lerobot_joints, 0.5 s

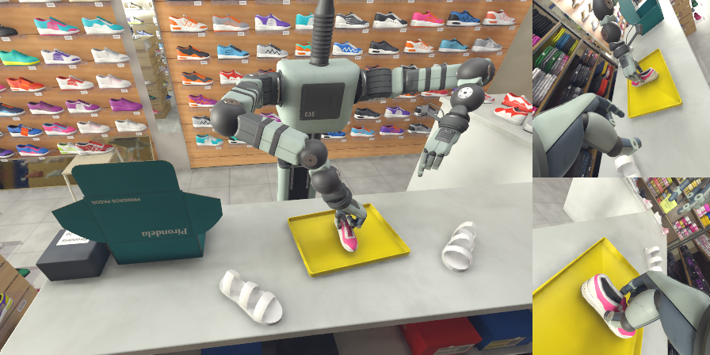R joints 96 23 74 91 44 -16 -105, 477 6 45, 0 -5 -100, 1 100 -5, 15, tips 13 19 104, 13 57 105, 5 36 58, -8 34 52. L joints 121 73 79 126 62 -14 -78, 418 225 185, 0 0 -100, -64 76 0, 27, tips 12 -12 104, 13 -67 105, 5 -37 62, -9 -34 55. Torso joints 832. Base. Camera 951 -270 586, -80 8 -59, 10 99 -1
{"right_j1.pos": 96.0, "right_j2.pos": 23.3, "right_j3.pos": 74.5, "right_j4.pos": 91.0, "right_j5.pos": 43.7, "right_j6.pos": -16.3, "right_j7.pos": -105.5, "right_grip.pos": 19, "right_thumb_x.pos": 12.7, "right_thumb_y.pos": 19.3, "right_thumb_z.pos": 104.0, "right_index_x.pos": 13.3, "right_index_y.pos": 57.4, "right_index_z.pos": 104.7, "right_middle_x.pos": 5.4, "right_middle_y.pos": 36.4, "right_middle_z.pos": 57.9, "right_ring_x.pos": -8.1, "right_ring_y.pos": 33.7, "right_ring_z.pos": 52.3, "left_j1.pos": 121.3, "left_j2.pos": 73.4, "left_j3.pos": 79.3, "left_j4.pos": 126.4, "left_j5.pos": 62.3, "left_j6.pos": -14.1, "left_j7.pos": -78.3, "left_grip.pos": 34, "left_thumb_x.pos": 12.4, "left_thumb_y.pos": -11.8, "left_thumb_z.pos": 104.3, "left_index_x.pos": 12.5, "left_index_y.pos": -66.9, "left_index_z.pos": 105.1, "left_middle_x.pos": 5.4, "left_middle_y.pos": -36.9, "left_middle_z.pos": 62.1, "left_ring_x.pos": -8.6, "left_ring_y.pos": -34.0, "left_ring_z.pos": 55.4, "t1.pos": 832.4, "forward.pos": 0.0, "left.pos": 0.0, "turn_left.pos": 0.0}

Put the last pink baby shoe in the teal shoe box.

{"right_j1.pos": 105.5, "right_j2.pos": 27.9, "right_j3.pos": 77.7, "right_j4.pos": 97.0, "right_j5.pos": 48.6, "right_j6.pos": -20.6, "right_j7.pos": -97.9, "right_grip.pos": 0, "right_thumb_x.pos": 14.0, "right_thumb_y.pos": 38.0, "right_thumb_z.pos": 99.3, "right_index_x.pos": 15.0, "right_index_y.pos": 39.3, "right_index_z.pos": 99.8, "right_middle_x.pos": 5.5, "right_middle_y.pos": 37.4, "right_middle_z.pos": 53.4, "right_ring_x.pos": -8.1, "right_ring_y.pos": 33.7, "right_ring_z.pos": 48.3, "left_j1.pos": 121.3, "left_j2.pos": 73.3, "left_j3.pos": 79.3, "left_j4.pos": 126.4, "left_j5.pos": 62.3, "left_j6.pos": -14.1, "left_j7.pos": -78.2, "left_grip.pos": 34, "left_thumb_x.pos": 12.3, "left_thumb_y.pos": -11.9, "left_thumb_z.pos": 104.2, "left_index_x.pos": 12.6, "left_index_y.pos": -67.5, "left_index_z.pos": 105.1, "left_middle_x.pos": 5.4, "left_middle_y.pos": -36.9, "left_middle_z.pos": 62.2, "left_ring_x.pos": -8.7, "left_ring_y.pos": -33.8, "left_ring_z.pos": 54.9, "t1.pos": 832.5, "forward.pos": -0.1, "left.pos": -0.1, "turn_left.pos": 0.0}
